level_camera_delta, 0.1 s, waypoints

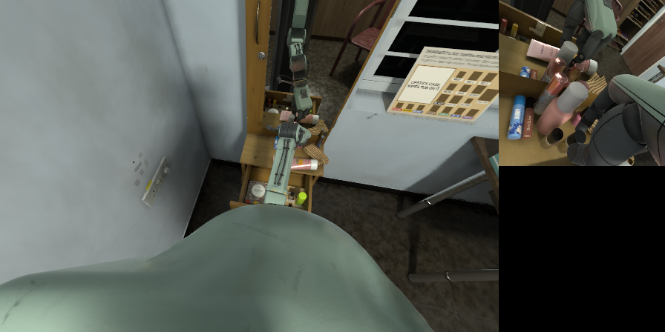R 214 790 585, 0 100 1, 66 -1 75, 8, tips 20 36 148, 21 72 150, 8 53 78, -14 51 70. Base. Camera 1005, 0 86 51, 100 0 0

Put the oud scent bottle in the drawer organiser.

R500470481498499499492t501505499i501496499m500500500r500499500 B500500500
